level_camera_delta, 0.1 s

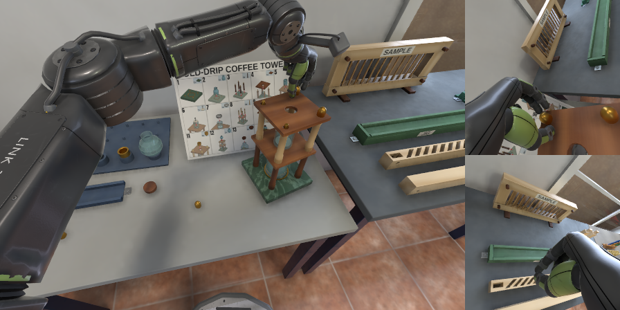R 489 210 410, 0 100 -1, 37 1 93, 0, tips 15 41 123, 18 52 125, 7 44 68, -10 41 61, -22 40 55. L 164 299 486, 5 100 8, -63 9 -77, 27, tips 15 -26 124, 24 -68 125, 6 -68 126, -10 -41 63, -21 -40 57. Base. Camera 1304, 0 75 66, 100 0 0

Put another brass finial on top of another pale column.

R500500500500500500500t501503499i500498499m500500500r500500500l500500500 L500501500500500500503t500503500i500500500m501500500r500500503l500500502 B500500500
